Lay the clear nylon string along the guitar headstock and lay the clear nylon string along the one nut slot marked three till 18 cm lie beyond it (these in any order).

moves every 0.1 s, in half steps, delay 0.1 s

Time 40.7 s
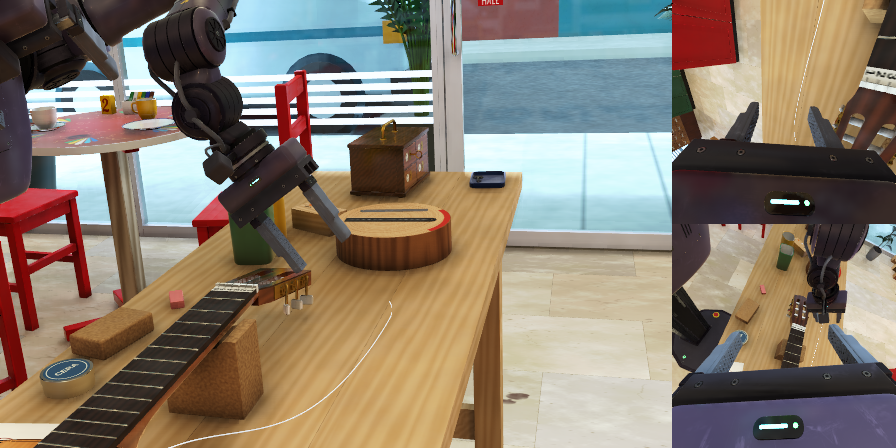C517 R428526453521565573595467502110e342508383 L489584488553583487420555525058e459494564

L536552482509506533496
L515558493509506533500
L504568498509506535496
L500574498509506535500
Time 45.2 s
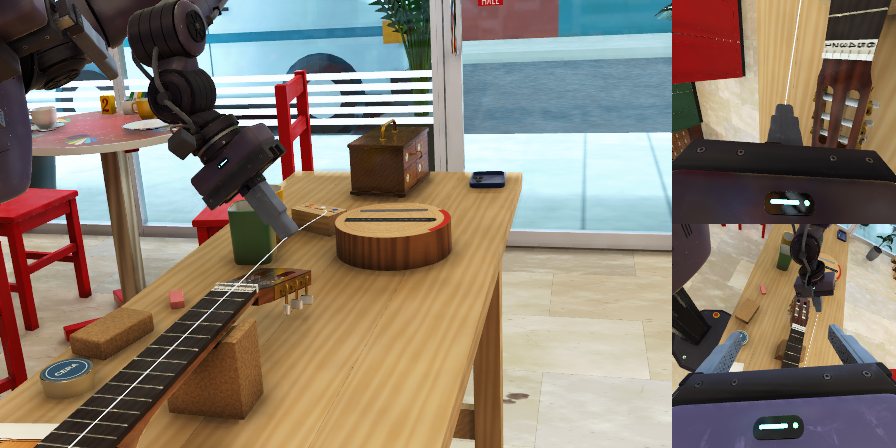C517 R428526453521565573595467502110e342508383 L476578498558576473427564524000e457497581

L463494514491496485500e500474442
L481498508495496490500e502480456
Le500492480
hold
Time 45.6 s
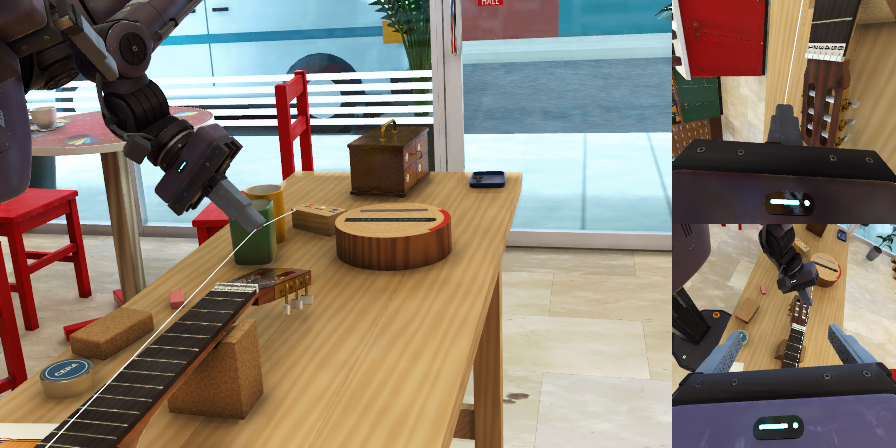C517 R428526453521565573595467502110e343508383 L467577500568566470435574516000e457492572

hold
hold
hold
L498516504e504500496
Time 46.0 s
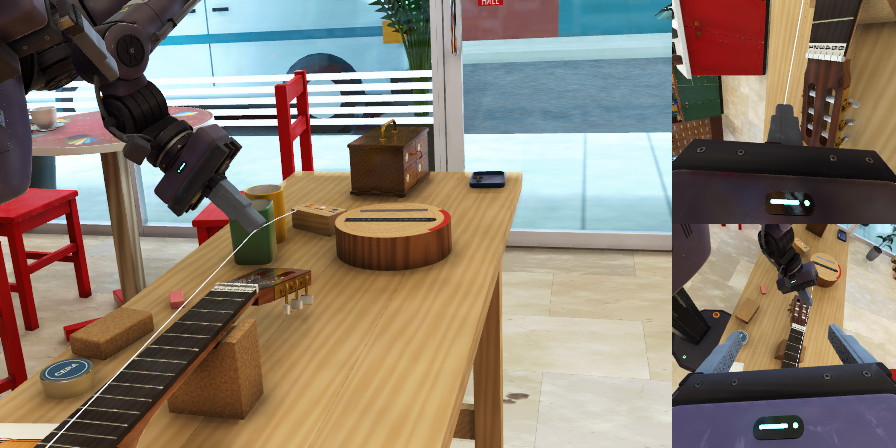C517 R428526453521565573595467502110e343508383 L467577500569566470435574516000e457491571

L500534504498500502500e506510495
L500544504494500503500
L498544504494500501500
L498534504496500500500
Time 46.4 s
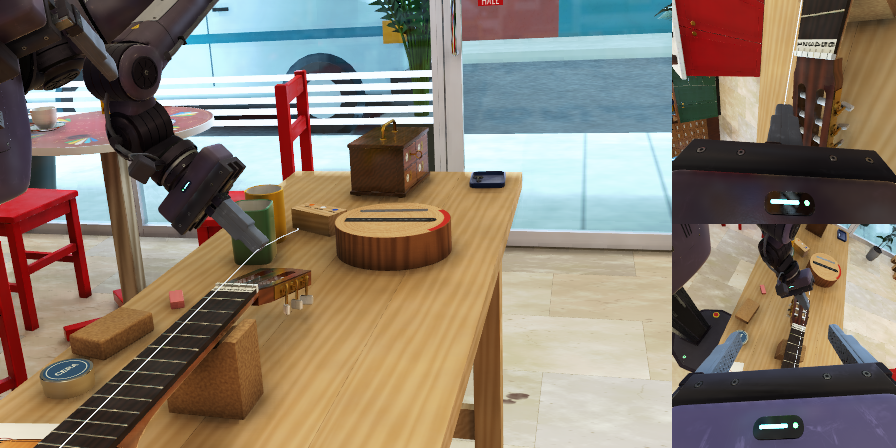C517 R428526453521565573595467502110e342508383 L468584501568566468434574514000e458494571

L498522504496500500500
L496514504
L496512502498500502500e504524520
L494508503
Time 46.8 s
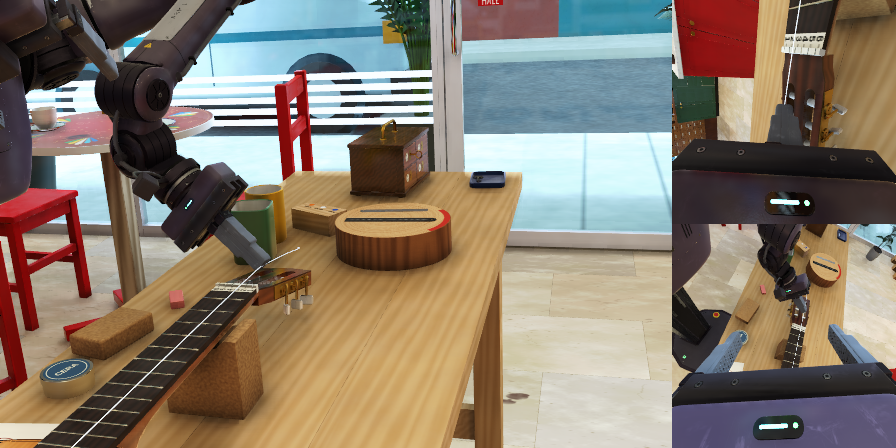C517 R428526453521565573595467502110e342508383 L468589501568566467434574513000e460499571

L492504505
L492500503
L492500503
L490498505
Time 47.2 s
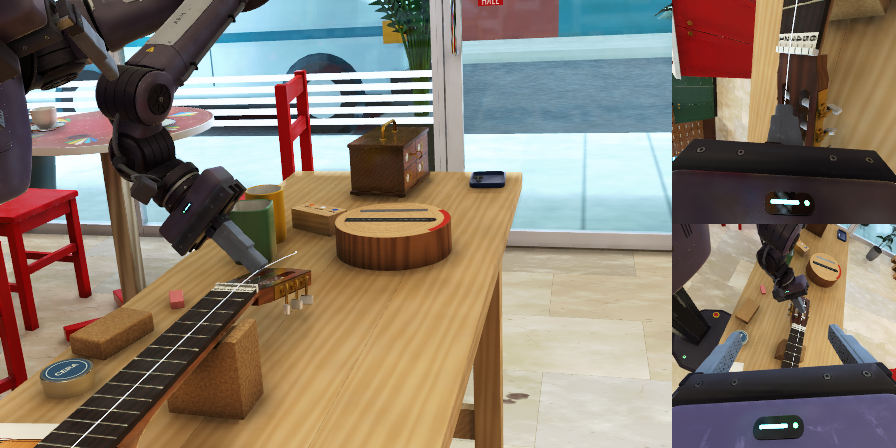C517 R428526453521565573595467502110e342508383 L467590501567566466434574512000e460501573

L490498505
hold
hold
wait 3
L498500502500500500513
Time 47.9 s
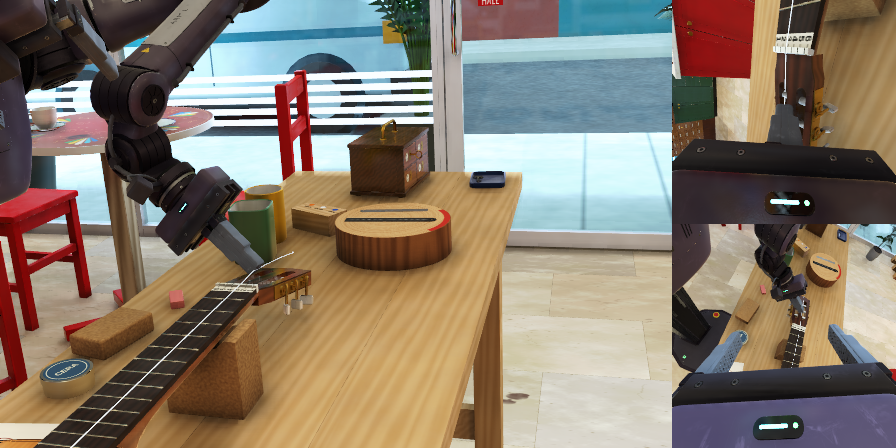C517 R428526453521565573595467502110e342508383 L465590501567566466434574512000e461501571

hold
L498498504
hold
hold
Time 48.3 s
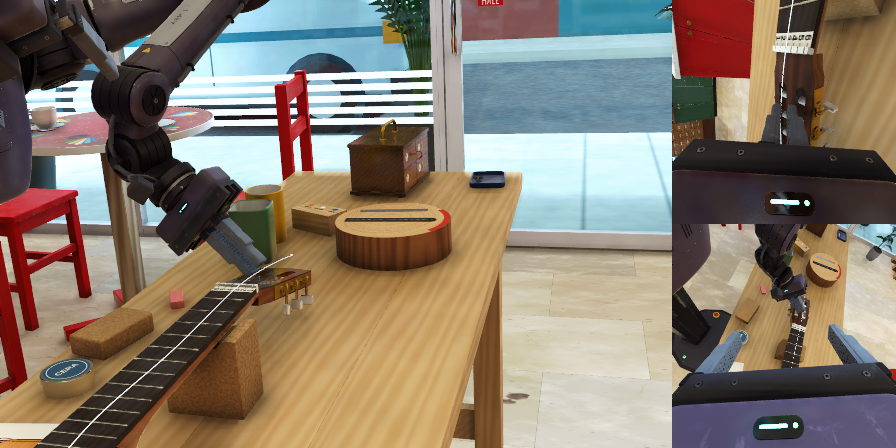C517 R428526453521565573595467502110e342508383 L466591502567566466433574512013e461501571

hold
L494494501500500504500
L486486503503500512500
L484470504504502516500
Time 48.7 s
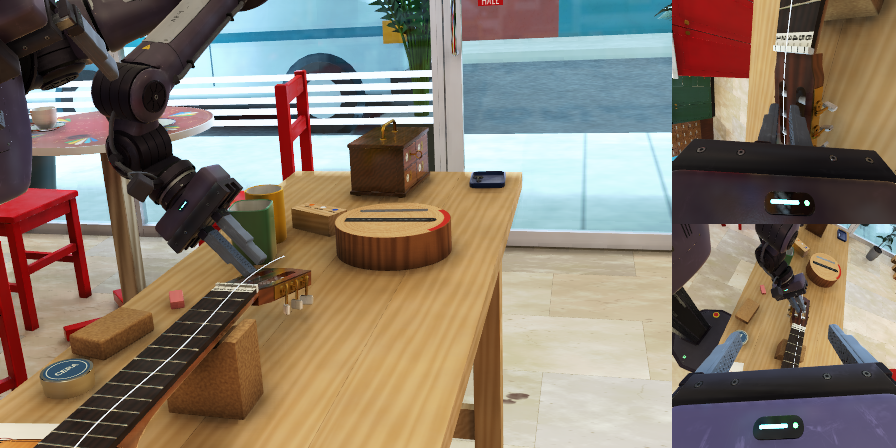C517 R428526453521565573595467502110e342508383 L465590502565568467432572513013e460501572

L490448497503502514500
L497432490503502508540
L504424484502500504540
L510422477500500502540e477456508
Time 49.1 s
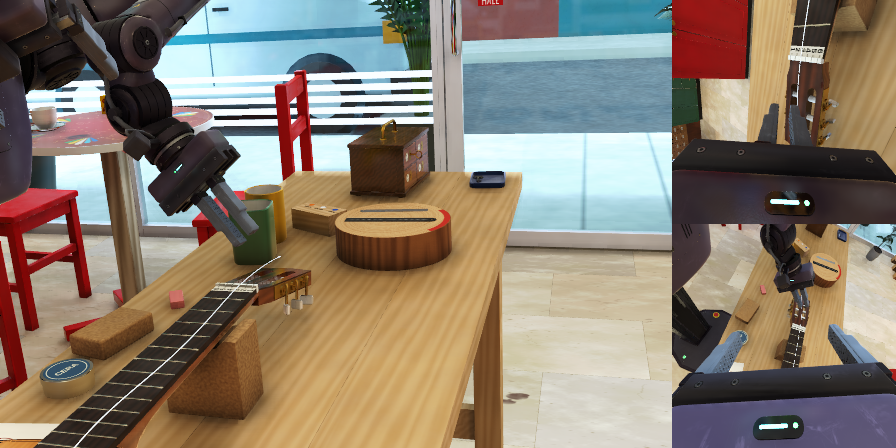C517 R428526453521565573595467502110e342508383 L464578501559574468426565516013e456494580

L514422475500500500540e476456506
L516428476500500500540e474454502
L516440480500500500536e476460500
L511458487
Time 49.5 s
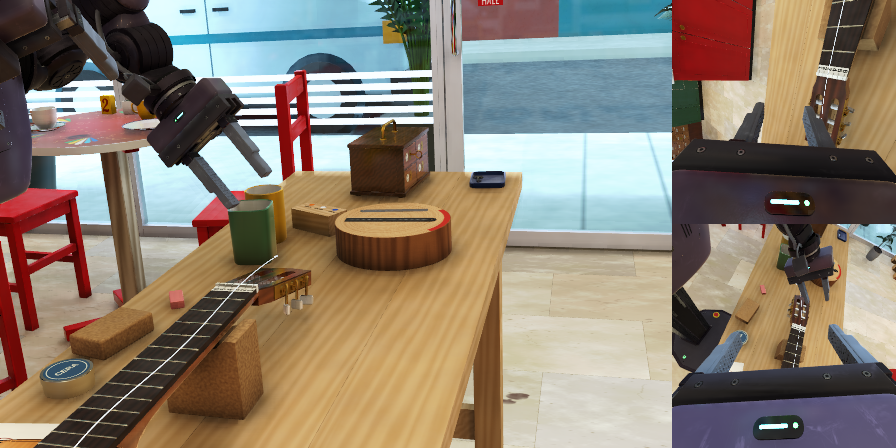C517 R428526453521565573595467502110e343508383 L467562495558575468426565516053e451484581

L503482494
hold
L500498502
hold
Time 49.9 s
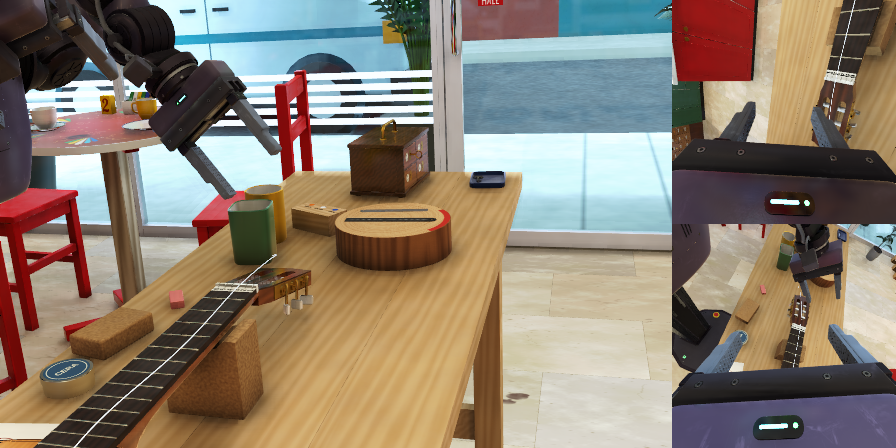C517 R428526453521565573595467502110e342508383 L468558493558575468426565516071e449481581

hold
hold
hold
hold
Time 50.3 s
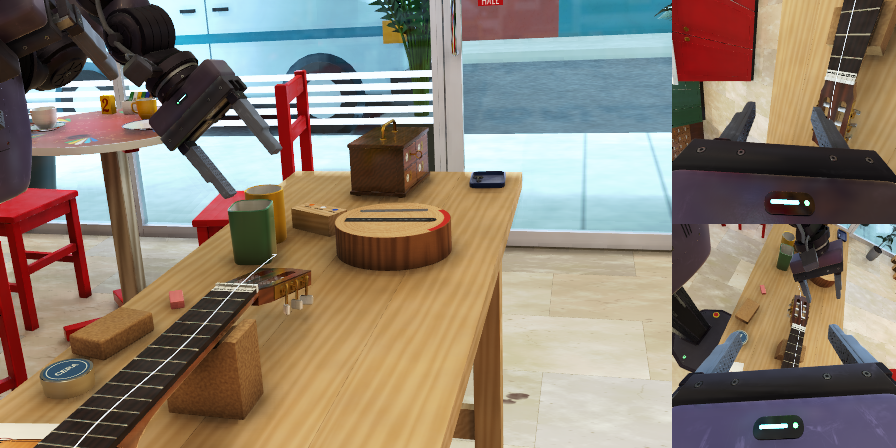C517 R428526453521565573595467502110e342508383 L468558494558575468426565516071e449481581

L496500502
hold
L498498502
hold
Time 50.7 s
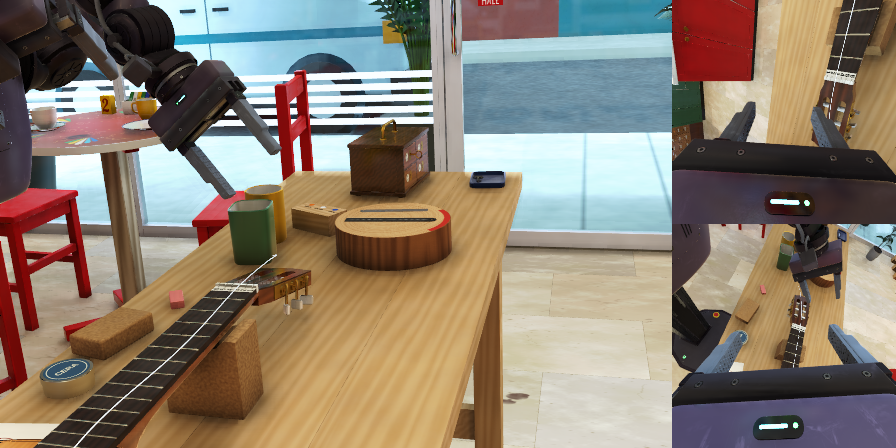C517 R428526453521565573595467502110e342508383 L468558494558575468426565516071e449481581

hold
hold
hold
hold
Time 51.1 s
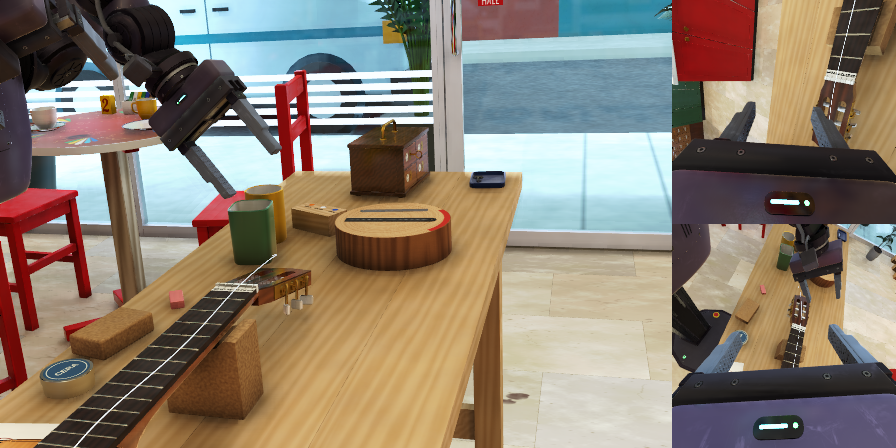C517 R428526453521565573595467502110e342508383 L468558494558575468426565516071e449481581

hold
hold
hold
hold
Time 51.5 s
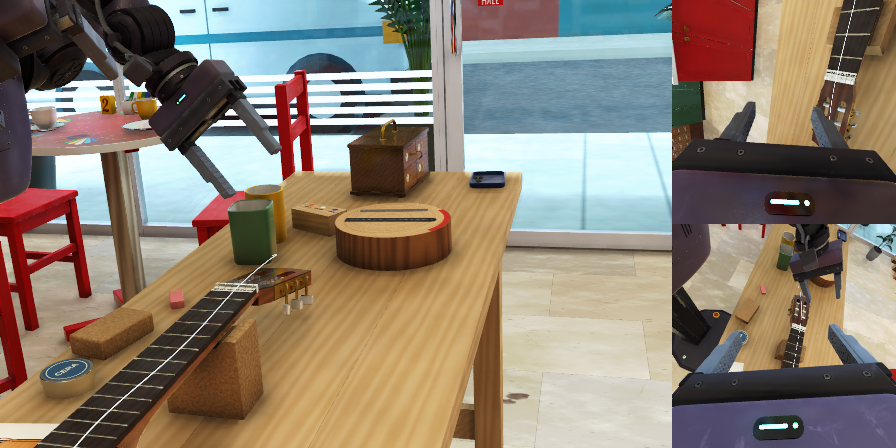C517 R428526453521565573595467502110e342508383 L468558494558575468426565516071e449481581

done
